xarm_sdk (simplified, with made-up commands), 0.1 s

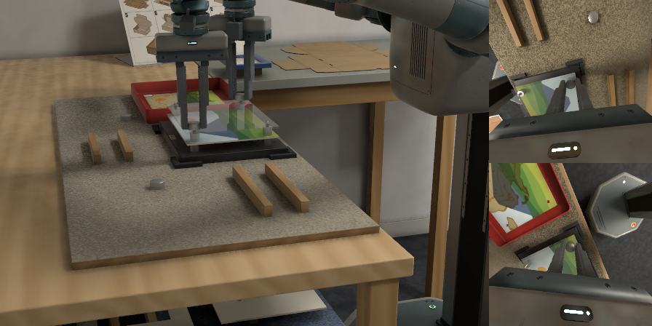R 483 -96 87, 0 0 -100, -83 56 0, 24. L 627 108 87, 0 0 -100, 100 -10 0, 24. Base. Camera 882 1460 452, -24 -92 -31, -97 26 -1
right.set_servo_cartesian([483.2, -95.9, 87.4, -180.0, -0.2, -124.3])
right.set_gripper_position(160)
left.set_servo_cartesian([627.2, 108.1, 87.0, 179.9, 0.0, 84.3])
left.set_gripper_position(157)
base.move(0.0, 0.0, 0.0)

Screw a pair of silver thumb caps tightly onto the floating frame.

right.set_servo_cartesian([482.1, -95.2, 85.6, -180.0, -0.2, -159.0])
right.set_gripper_position(114)
left.set_servo_cartesian([626.1, 107.4, 85.1, 180.0, 0.0, 49.6])
left.set_gripper_position(114)
base.move(-0.1, 0.1, 0.0)
